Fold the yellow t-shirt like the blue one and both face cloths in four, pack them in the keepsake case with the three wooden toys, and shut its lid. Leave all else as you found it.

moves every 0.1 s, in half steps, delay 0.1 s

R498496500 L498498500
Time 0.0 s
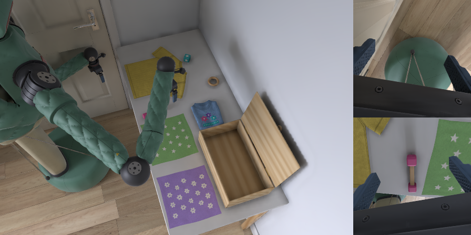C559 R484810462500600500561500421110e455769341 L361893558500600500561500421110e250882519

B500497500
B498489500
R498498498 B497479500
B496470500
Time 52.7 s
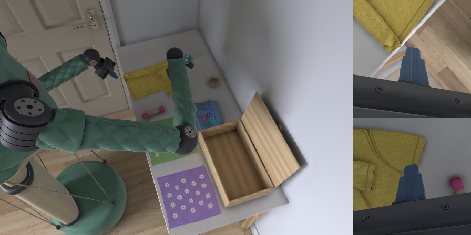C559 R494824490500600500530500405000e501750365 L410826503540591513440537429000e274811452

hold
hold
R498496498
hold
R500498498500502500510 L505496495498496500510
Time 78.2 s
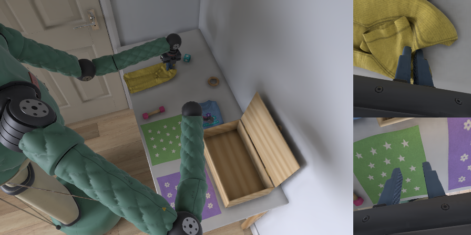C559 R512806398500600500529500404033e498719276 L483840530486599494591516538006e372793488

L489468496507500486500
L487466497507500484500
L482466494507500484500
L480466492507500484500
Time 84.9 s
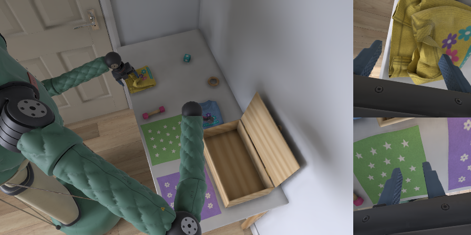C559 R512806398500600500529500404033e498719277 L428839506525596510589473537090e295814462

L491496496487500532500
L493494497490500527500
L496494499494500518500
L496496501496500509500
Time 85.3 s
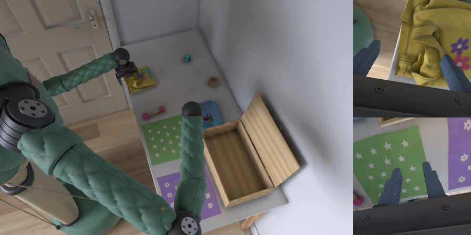C559 R512806398500600500529500404033e498719277 L427838505503600502592496539095e306814467

L496496501497500505500
hold
hold
hold
hold
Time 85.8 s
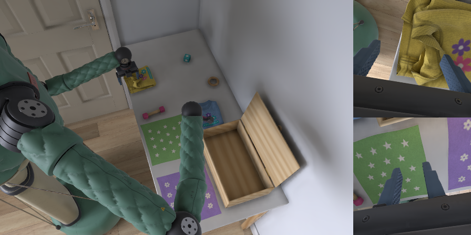C559 R512806398500600500529500404033e498719277 L426838505500600500592500539095e309813468

hold
L498500500
hold
L498498500
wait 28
L491500498
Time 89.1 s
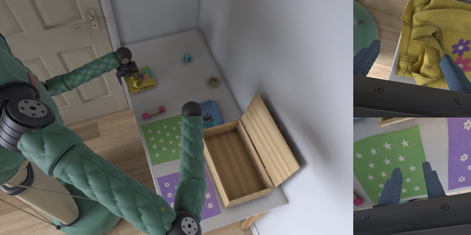C559 R512806398500600500529500404033e498719277 L427838505500600500592500539095e309813468

L487502495
L482502494
L483502496
L483502496
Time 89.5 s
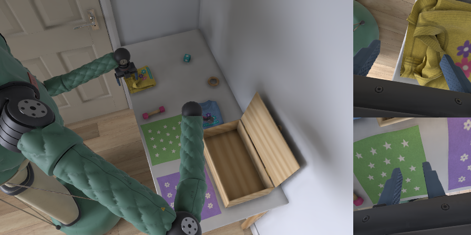C559 R512806398500600500529500404033e498719277 L424839504500600500592500539095e307814467

L485502495
L484502493
L482502492
L480500492
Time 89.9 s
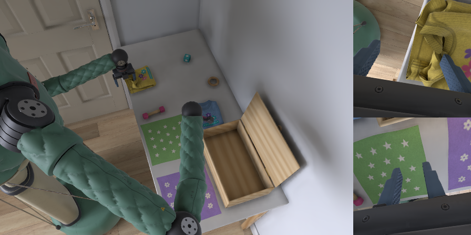C559 R512806398500600500529500404033e498719277 L421840503500600500592500539095e304814466

L482498494
L482498494
L482500494e491498504
L482500494
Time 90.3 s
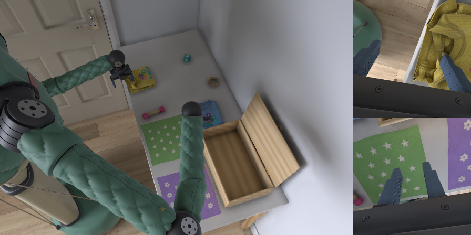C559 R512806398500600500529500404033e498719277 L417840501500600500592500539095e300814465

L482500494
L480500494
L482498494
L489498496
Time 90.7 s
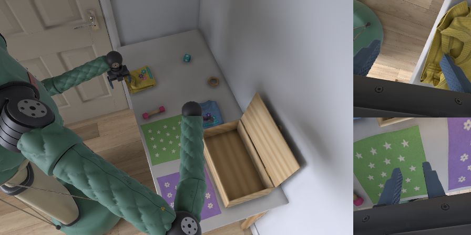C559 R512806398500600500529500404033e498719277 L414840500500600500592500539095e296813464

hold
hold
L489500496
L482500494
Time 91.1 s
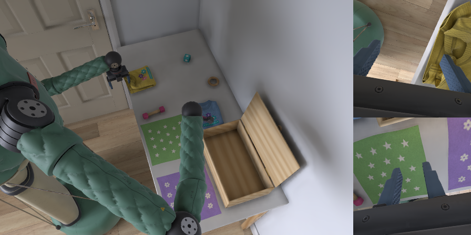C559 R512806398500600500529500404033e498719277 L413840500500600500592500539095e295813464

L480498492
L482498494
L480500494
L480500492
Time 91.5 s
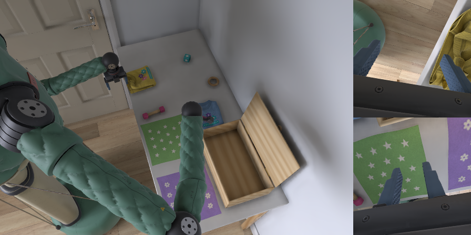C559 R512806398500600500529500404033e498719277 L409841498500600500592500539095e292813462

L482500492
L482500494
L482498494
L482498492500500498488
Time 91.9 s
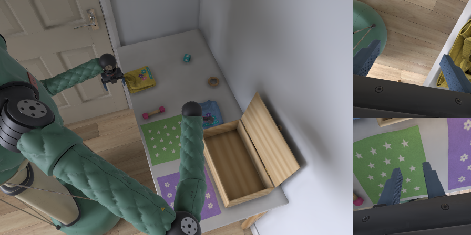C559 R512806398500600500529500404033e498719277 L406841497500600500592500539095e288813461

L482494494503500493500
L486490493504500491477
L490484492506500488500
L496482491505500487489
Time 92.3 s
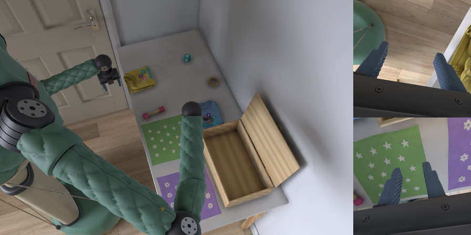C559 R512806398500600500529500404033e498719277 L403840495505600502592495539072e283812458

L502478489505500487500e487498495
L506476488505500487488e491500496
L512474489505500487500e499502494
L513476487506500488500
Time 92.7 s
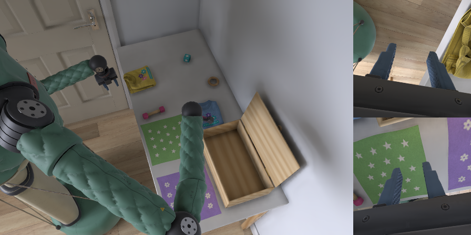C559 R512806398500600500529500404033e498720277 L404835492515599506591484538050e278811456

L508482492
L502492498
L498498500500500498500
hold
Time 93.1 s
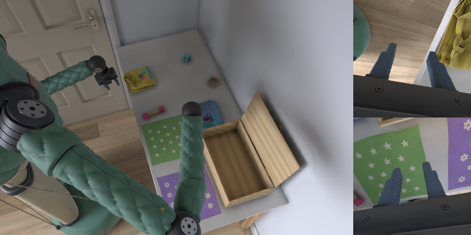C559 R512806398500600500529500404033e498720277 L406832491519598508590480538050e278811455

hold
L504490501500500500493
L511484502498500502485
L515480505
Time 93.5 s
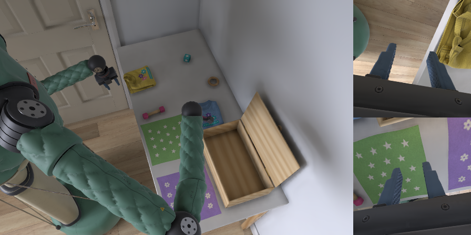C559 R512806398500600500529500404033e498720277 L407832491519598508590479538044e278811455

L518478508498500502493
L523478509499500504500
L525480509499500504492
L529480510499500504500
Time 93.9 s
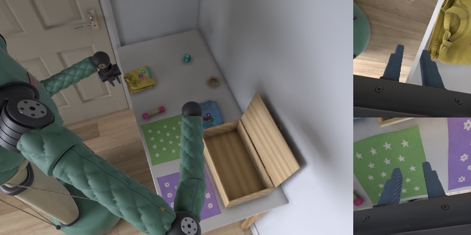C559 R512806398500600500529500404033e498720277 L412827493516598507591482538019e286813457

L534480513499500504492
L538484514497500505500e563504525
L538488514497500503496e561502525
L540490516498500502500
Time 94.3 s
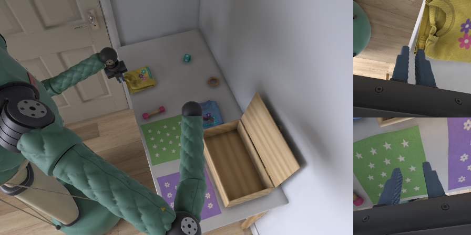C559 R512806398500600500529500404033e498719277 L420824495513599506591486538005e297814461

L540494516499500504495
L543498517497500505500
L543504517497500505500
L540508514499500504500
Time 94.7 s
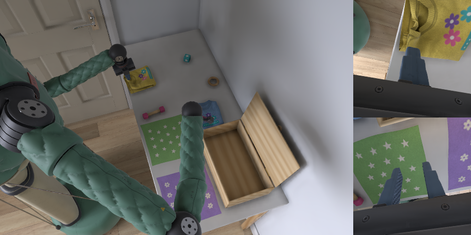C559 R512806398500600500529500404033e498719277 L429824499509600504592490539000e309814465

L538512514499500504500
L534518515499500504500
L532522513498500502500
L527526510498500502500e536494513
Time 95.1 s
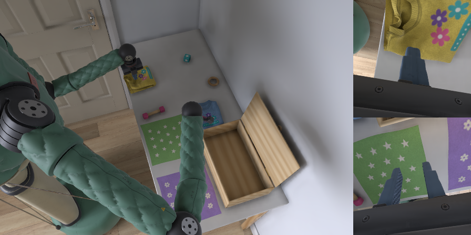C559 R512806398500600500529500404033e498719277 L438828502505600503592494539000e319814468

L523528509499500504500e532494513
L518530508499500504500e529494510
L513534505497500503500
L509534504498500502500
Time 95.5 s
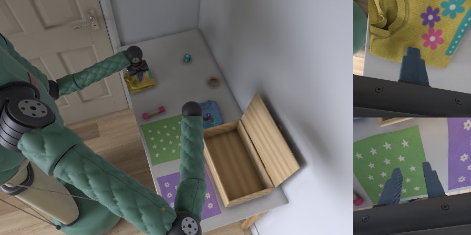C559 R512806398500600500529500404033e498719277 L443835504502600501592498539000e324813469

L505532503498500502500
L502528502
L500524502
L498514500500500500500
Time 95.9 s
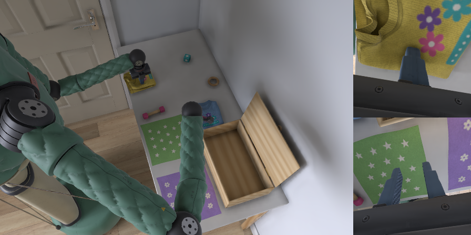C559 R512806398500600500529500404033e498719277 L445842504500600500592500539000e326813469

L498504500
hold
hold
hold
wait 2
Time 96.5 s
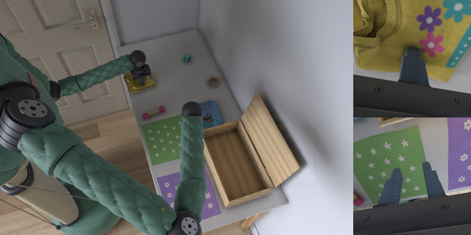C559 R512806398500600500529500404033e498719277 L445843504500600500592500539000e326813469

hold
L496502499
hold
L491502498
L487502499500502500500
L485502497500504500500
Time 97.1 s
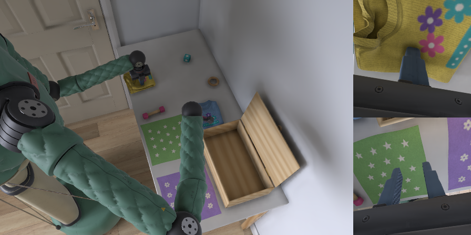C559 R512806398500600500529500404033e498719277 L444844504500600500592500539000e325813468

L483502496500506500500
L480500494500506502500
L478502495500504502500
L478502495500504500500
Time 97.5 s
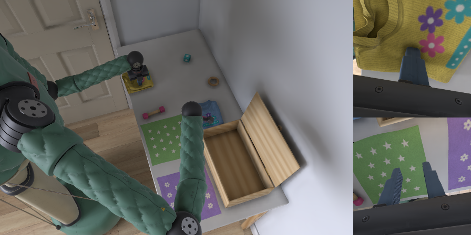C559 R512806398500600500529500404033e498719277 L441844503500600501594500535000e322813469

L478500495498506500500
L480502494498506500500
L482502494500504500500
L483502496500504500500e492500510
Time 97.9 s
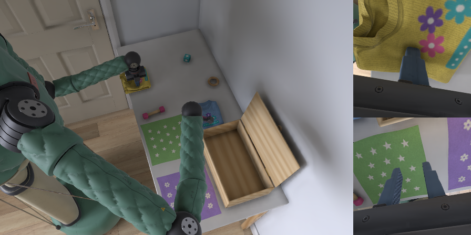C559 R512806398500600500529500404033e498719277 L438844502500600500595500532000e318813469

L485502497
L489500498500502500500
hold
hold
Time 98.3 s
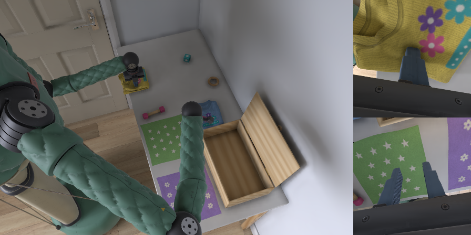C559 R512806398500600500529500404033e498719277 L436844501500600500595500530000e316813470

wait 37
L496492499
L494484499
L491482498
L489484498
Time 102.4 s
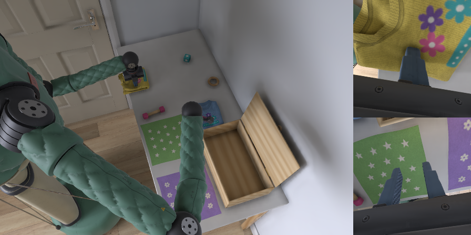C559 R512806398500600500529500404033e498719277 L435842501500600500595500530000e315813470

L485486497
L482490494
L478496493
L472500492
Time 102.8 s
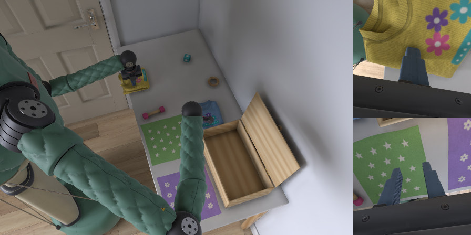C559 R512806398500600500529500404033e498719277 L433840501500600500595500530000e313814469

L469500490
L470500492
L472502492
L472502492
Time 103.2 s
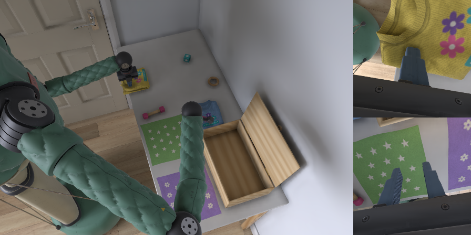C559 R512806398500600500529500404033e498719277 L427840499500600500595500530000e308814467

L474502492
L474502492
L474500494
L474500494e484496503
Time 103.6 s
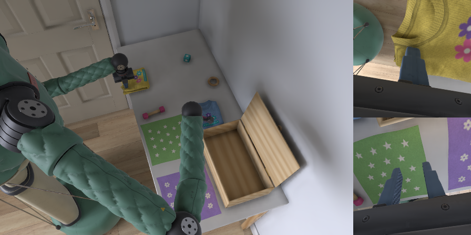C559 R512806398500600500529500404033e498719277 L421841497500600500595500530000e302814465

L474502494
L474502494
L476502493
L478502493
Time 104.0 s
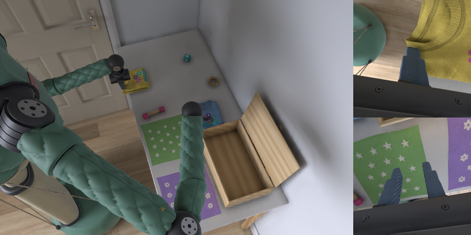C559 R512806398500600500529500404033e498719277 L417842495500600500595500530000e296813465

L478502495
L478500495
L475496491502504498500
L472490486503510493500
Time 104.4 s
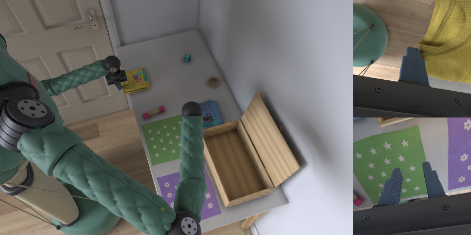C559 R512806398500600500529500404033e498719277 L412842494500600500595500530000e292813463

L473486481502512491500
L479482480504512491500
L485478477504512491500
L488472474504512491500
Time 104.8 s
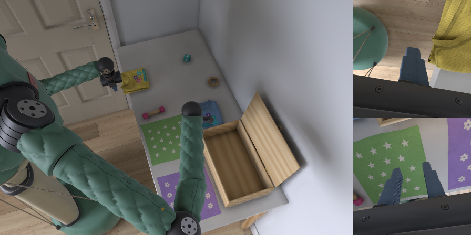C559 R512806398500600500529500404033e498719277 L407840490506600502597494522000e283811462

L491468471502510491500
L495468470503510493500e493498506
L500478482501506496500
hold
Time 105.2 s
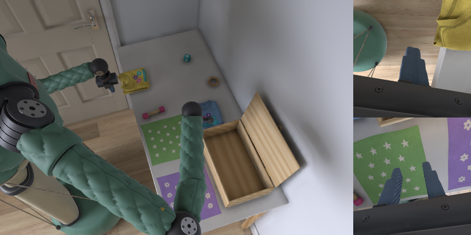C559 R512806398500600500529500404033e498719277 L406834484512599504598487513000e278810462

L498498500
hold
hold
B499495494
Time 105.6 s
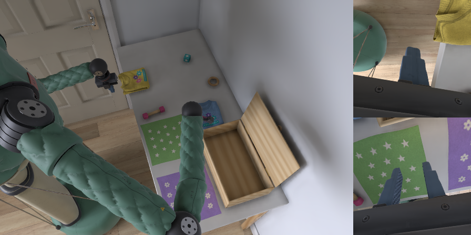C559 R512806398500600500529500404033e498720277 L406833483513599504598487513000e278810463

B498485483
B497476472
B495468463
L502496491 B494461455
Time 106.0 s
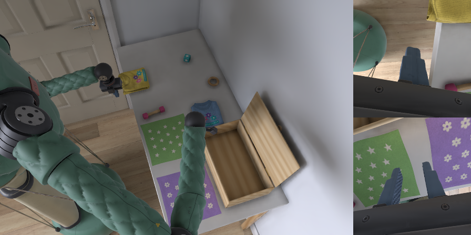C559 R516806381500600500524500403033e495719264 L415833473513599503599486507000e285810460

B493455448
B492453445
B492455447
B493458449
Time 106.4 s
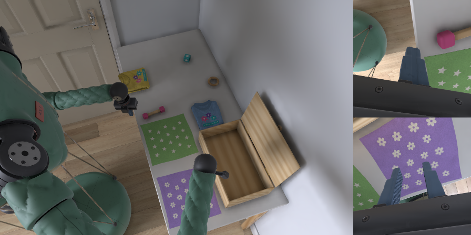C559 R523807334500600500508500400033e484719224 L438833440513599501599487491000e305810450

B494462455
B495469464
B496477473
B498488485
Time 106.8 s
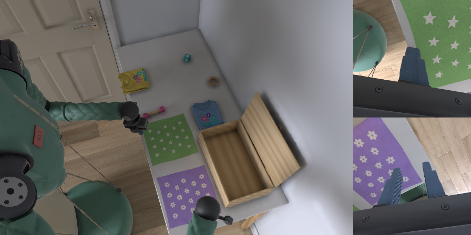C559 R523806298500600500496500400033e470720191 L451833414514599500597487479000e322810439

hold
hold
hold
hold
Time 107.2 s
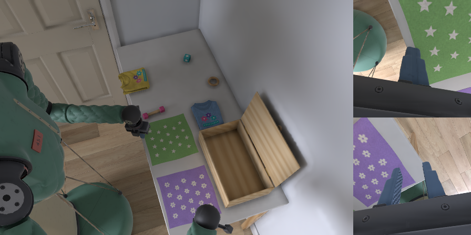C559 R522806294500600500494500400033e467720185 L453833411514599499596487477000e325810436

hold
R495498526500498500500 L500498492500504500510
R494498563500494500500 L504500491500510502509
R493500586500492500500 L506500492500514502500
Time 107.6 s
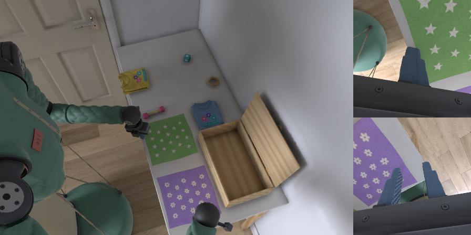C559 R522806297500600500495500400033e467721186 L453833409513599499596487475000e326810436

R492502592500492500500 L506500492500516502507
R491502598500490500500 L505502487502516502500
R489502599500488498500 L507502484502518502506
R489506599500488498500 L508500482500520502500
